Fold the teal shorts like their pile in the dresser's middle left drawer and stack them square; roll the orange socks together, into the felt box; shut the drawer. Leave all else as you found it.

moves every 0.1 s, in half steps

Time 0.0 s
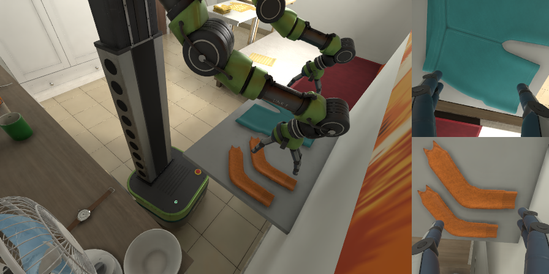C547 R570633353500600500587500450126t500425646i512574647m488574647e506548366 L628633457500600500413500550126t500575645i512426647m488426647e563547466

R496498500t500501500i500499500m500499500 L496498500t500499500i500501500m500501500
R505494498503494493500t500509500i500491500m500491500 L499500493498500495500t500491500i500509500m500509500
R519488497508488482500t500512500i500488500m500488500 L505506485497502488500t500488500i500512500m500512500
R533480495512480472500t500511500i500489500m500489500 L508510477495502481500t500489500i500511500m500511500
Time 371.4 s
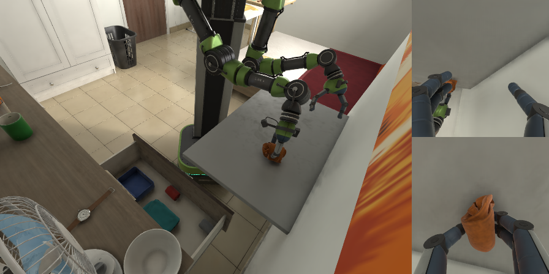C547 R578646373498600495534505594020t500480645i512518647m488517646e522596451 L645634424473571435592500462100t500559645i512442646m488442647e571624505

R488452503
R488452503
R490464502m500499500
hold
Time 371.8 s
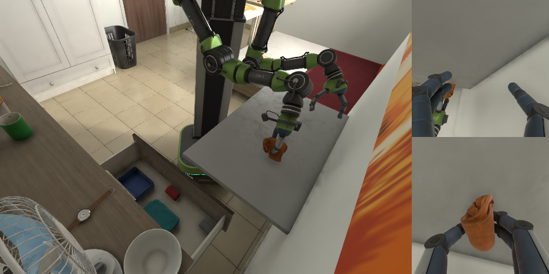C547 R576639373498600495534505594020t500480646i512517647m488518647e521596451 L645634424473571435592500462100t500559645i512442646m488442647e571624505

hold
Ri500499500
hold
hold
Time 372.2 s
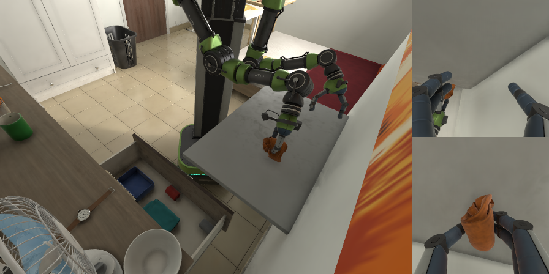C547 R576639373498600495534505594020t500480646i512517647m488517647e521596451 L645634424473571435592500462100t500559645i512442646m488442647e571624505

Rt500501500
hold
Rm500499500
Ri500499500
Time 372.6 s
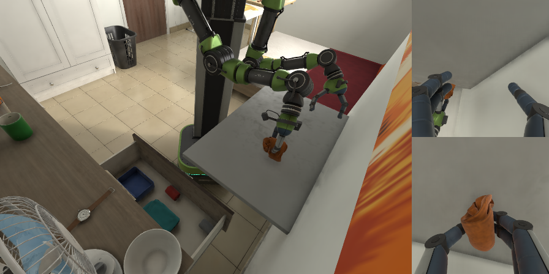C547 R576639373498600495534505594019t500480646i512517647m488517647e521596451 L645634424473571435592500462100t500559645i512442646m488442647e571624505

R497498503 L494496498499500502500t500495500i500505500m500504500
R488498502498502499500 L474494480497500512500t500494500
R478498499496504498500t500502500 L451490461495498522500i500505500m500504500
R470498498496506498500 L434486447494496530500t500494500i500506500m500504500
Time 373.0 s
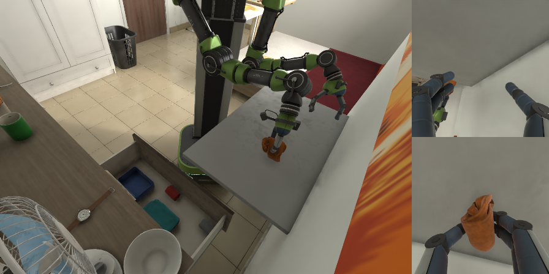C547 R575639373498600494535506593019t500481646i512517647m488517647e520597452 L641633420469568433592506462090t500553645i512447646m488446647e572624505

R466498498494506499500t500502499m500499499 L426484444494494534500t500494500i500506500m500505500
R466496498494506499500i500498499 L424484445493494536500t500494500i500506500
R465498500494506499500i500498500m500498500 L423484447493494536500t500494500i500506500m500505500
R465498500494506499500 L424484449495494537500t500494500i500505500m500505500
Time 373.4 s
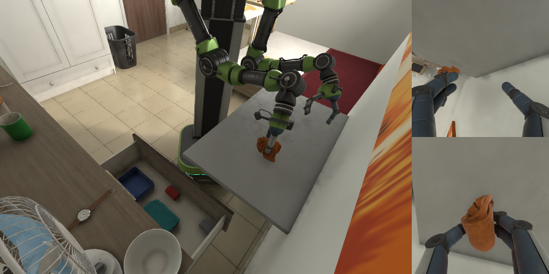C547 R570639372499600491538508592017t500482645i512516647m488516646e517600453 L630631412460559430591521465078t500547645i512453646m488450647e572624507

R465498500 L424484454497492536500t500495500i500505500m500505500
R465498500496506500500 L425484457497492536500t500495500i500505500m500505500
R465496500496506498500 L425484461498490534500t500495500i500505500m500505500
R464496502494506498500 L426486464500490535500t500495500i500505500m500505500
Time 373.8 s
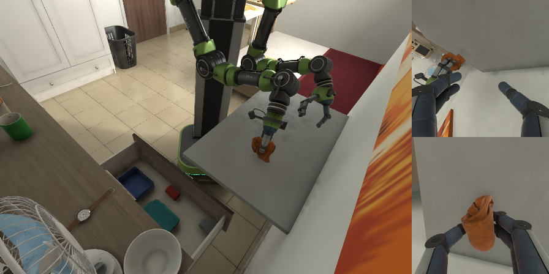C547 R564639372499599489541511590017t500482645i512516647m488515647e514603455 L617628403452548427586540469065t500540645i512460646m488457647e573624509

R463496504494506498500 L427488468500490535500t500495500i500505500m500505500
R465494505494506499500 L427488473503488534500t500495500i500505500m500505500
R463496504494506499500 L428490475503488534500t500495500i500505500m500505500
R463494504494506499500 L430490480505488533500t500495500i500505500m500505500
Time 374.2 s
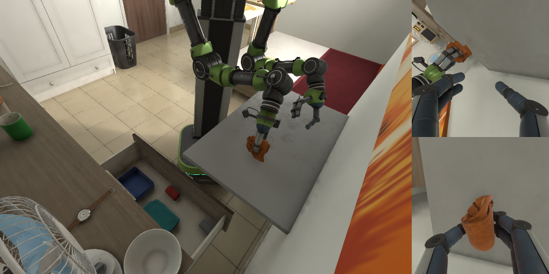C547 R559638372499599485544514589017t500482645i512516647m488515647e510606457 L605627398448539424579556475054t500534645i512465646m488462647e574623512

R463496504496506500500 L433492484505486533500t500495500i500505500m500505500
R463494504496508500500 L433494488505486533500t500495500i500505500m500505500
R463494506496508500500 L434496491506484531500t500495500i500505500m500505500
R463494506494506499500 L436500496508484532500t500495500i500505500m500505500
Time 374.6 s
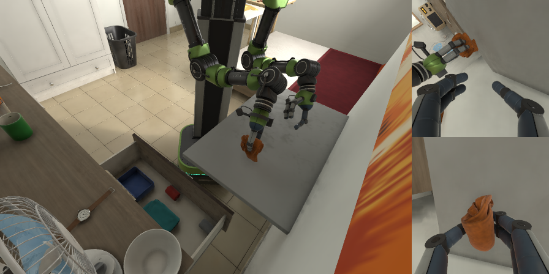C547 R553637372499599483548516586017t500482645i512516647m488515647e507609459 L594626395448532421569570484042t500529645i512471646m488468647e574623515

R464494508494506499500 L438502502509484530500t500495500i500505500m500505500
R464494508494506498500 L442504508511482531500t500495500i500505500m500505500
R464492508494506498500 L445506511511482529500t500495500i500505500m500505500
R462492507494506498500 L448508514511480529500t500495500i500505500m500505500
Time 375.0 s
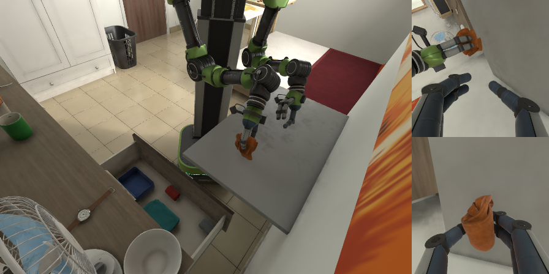C547 R548636373499598480550518585017t500482645i512516647m488515647e504611461 L587626396451529418559581493032t500523645i512476646m488473647e575622520

R461494509496506500500 L452512520512480527500t500495500i500505500m500505500
R463492510496508500500 L456514527515480526500t500495500i500505500m500505500
R463492510496508500500 L458518532515478526500t500495500i500505500m500505500
R463492510494508499500 L462520538516476524500t500495500i500505500m500505500
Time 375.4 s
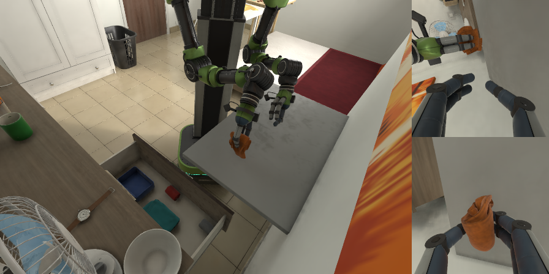C547 R541635374499597477554520582017t500482645i512516647m488515647e500614464 L579629399458528414544589507019t500517645i512482646m488479647e576620527

R463490510494506499500 L466524544516476524500t500495500i500505500m500505500
R462492512494506499500 L474524550516474522500t500495500i500505500m500505500
R462490512494506499500 L479526554519474521500t500495500i500505500m500505500
R462492512494506498500 L484528561520472520500t500495500i500505500m500505500
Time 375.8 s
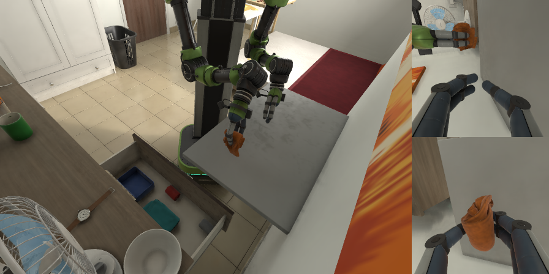C547 R535634375498596474557522579017t500482645i512516647m488515647e497616466 L575633407467532411530593522007t500511645i512488647m488485647e578617536

R463492515496506498500 L490530568521472518500t500495500i500505500m500505500
R463490515496508500500 L497532573521470516500t500495500i500505500m500506500
R463490515496508500500 L502532580521468516500i500505500m500506500
R463488515494508499500 L513532586522466514500i500505500m500506500
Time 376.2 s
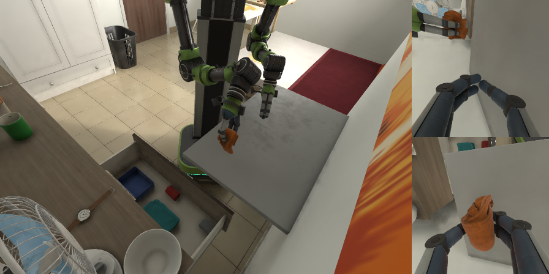C547 R530633377498596471560524576017t500482645i512516647m488515647e494618469 L574639419479539411516592536000t500506645i512493647m488491647e581612546

R463490515 L519530587521466511500m500506500
R473492512496504498500 L515522565517474507500t500495498i500504498m500504498
Lt500489495i500508496m500508496
Lt500485492i500512494m500510494
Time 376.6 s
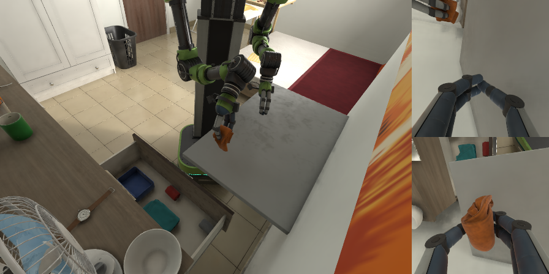C547 R526632379498595470562525574017t500482645i512516647m488515647e491619472 L577642428489546412507589545000t500504645i512496646m488495646e584606555

Lt500481489i500515492m500514493
Lt500482489i500515492m500514493
L499498502i500515492
hold
B500500499
B500497493
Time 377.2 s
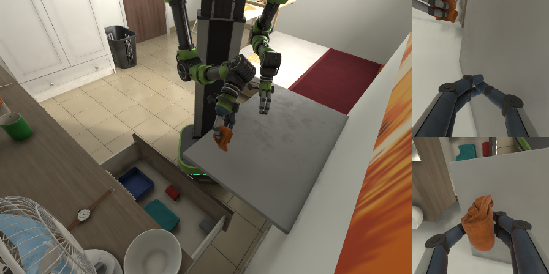C547 R526632379498595470562525574017t500482645i512516647m488515647e491619472 L577643428489547412507588546000t500500643i512497645m488497645e585606555

B499491481
B498485466
B498479453
B497474442
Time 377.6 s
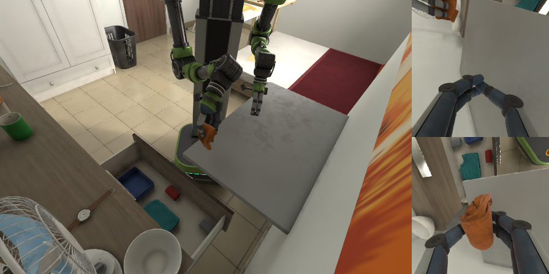C547 R507632380495595470569525568017t500482645i512516647m488515647e481619476 L563643425481547414511589545000t500500643i512497645m488497645e582606551

B496470434
B496468429
B496467426
B496467426
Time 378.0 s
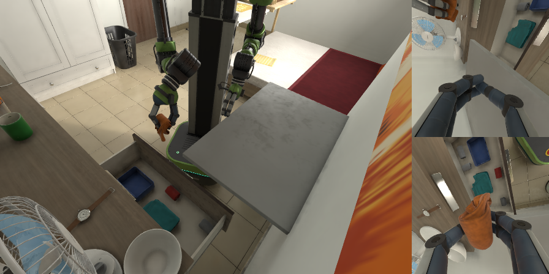C547 R466632389489595472581525553017t500482645i512516647m488515647e460619488 L529643421464547419520588542000t500500643i512497645m488497645e574606541

B496469429
B496471435
B496475443
B497480454
